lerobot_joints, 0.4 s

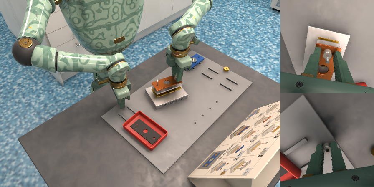R joints 83 38 -98 100 104 -91 11, 455 -172 905, -1 0 -100, -99 16 1, 15. L joints 88 16 -89 79 117 -106 -2, 519 59 987, 0 1 -100, 99 -15 0, 26. Torso joints 370. Base. Camera 1038 -434 1668, -57 35 -74, 54 84 -2
{"right_j1.pos": 82.5, "right_j2.pos": 38.1, "right_j3.pos": -97.8, "right_j4.pos": 100.4, "right_j5.pos": 104.3, "right_j6.pos": -91.2, "right_j7.pos": 10.8, "right_grip.pos": 14, "left_j1.pos": 88.3, "left_j2.pos": 16.2, "left_j3.pos": -89.3, "left_j4.pos": 78.8, "left_j5.pos": 116.7, "left_j6.pos": -106.0, "left_j7.pos": -2.4, "left_grip.pos": 24, "t1.pos": 370.2, "forward.pos": 0.0, "left.pos": 0.0, "turn_left.pos": 0.0}

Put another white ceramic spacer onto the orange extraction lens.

{"right_j1.pos": 88.5, "right_j2.pos": 34.6, "right_j3.pos": -97.0, "right_j4.pos": 100.1, "right_j5.pos": 111.8, "right_j6.pos": -96.1, "right_j7.pos": 14.9, "right_grip.pos": 11, "left_j1.pos": 94.2, "left_j2.pos": 23.1, "left_j3.pos": -89.5, "left_j4.pos": 87.9, "left_j5.pos": 123.7, "left_j6.pos": -109.5, "left_j7.pos": 4.3, "left_grip.pos": 57, "t1.pos": 370.3, "forward.pos": 0.1, "left.pos": -0.1, "turn_left.pos": 0.0}
